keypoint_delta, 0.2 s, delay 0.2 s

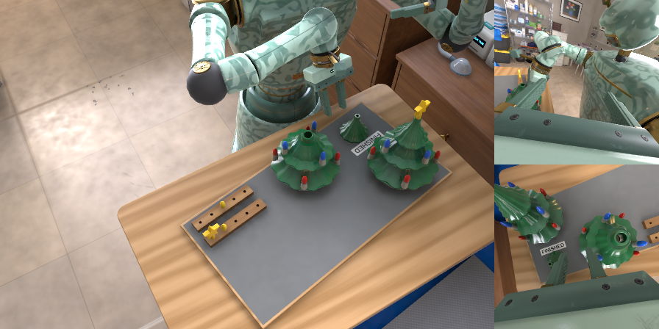R 172 920 803, 21 91 -37, -86 0 -51, 34. L 305 742 990, -98 16 -7, -8 -3 100, 110. Base. Camera 1115, -4 82 57, 100 5 0

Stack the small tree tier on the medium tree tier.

R536533531512499531532500507 L501497502501500502500500502 B500500500
